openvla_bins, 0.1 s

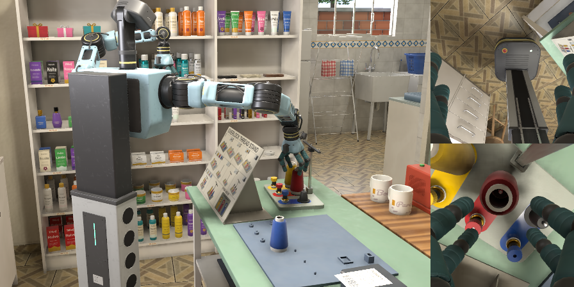R 319 101 1849, 15 91 38, 70 17 -69, 53, tips 19 -35 131, 19 35 131, -19 34 131, -19 -34 131. L -231 -272 2097, 0 97 24, 87 11 -48, 112, tips 19 66 131, 19 -66 131, -19 -66 131, -19 66 131. Base. Camera 672, -1 -97 -24

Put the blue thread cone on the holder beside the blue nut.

124 129 112 128 116 125 126 128 128 128 128 128 128 128 128 128 128 128 128 128 128 128 128 128 128 255 128 128 128 128 128 128 128 128 128 128 128 128 128 128 128
